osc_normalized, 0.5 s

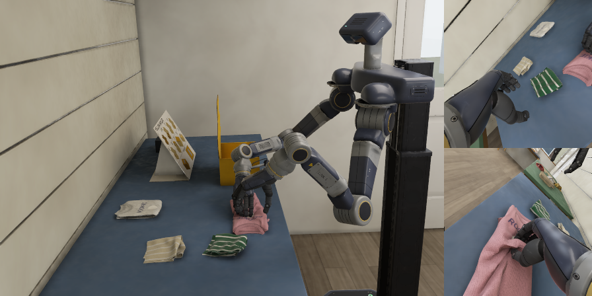R 493 64 17, 0 10 -100, -2 100 10, 17, tips 16 34 122, 21 66 124, 4 67 124, -13 66 122, -28 69 110. L 487 387 186, 8 -3 -100, -96 26 -9, 59, tips 15 -10 124, 21 -84 125, 4 -84 125, -12 -85 121, -28 -87 109. Base. Camera 534 1570 728, 3 -96 -29, -100 -2 -4

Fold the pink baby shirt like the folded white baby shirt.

[-0.003, 0.032, -0.001, 0.052, -0.002, -0.007, 0.83, -0.001, 0.020, -0.003, 0.000, -0.015, 0.001, 0.000, -0.021, -0.004, 0.000, -0.021, 0.000, 0.006, -0.016, 0.000, 0.000, 0.000, 0.000, 0.000, 0.000, 0.000, -0.24, 0.000, 0.000, 0.000, 0.000, 0.000, 0.000, 0.000, 0.000, 0.000, 0.000, 0.000, 0.000, 0.000, 0.000, 0.000, 0.000, 0.000, 0.000]
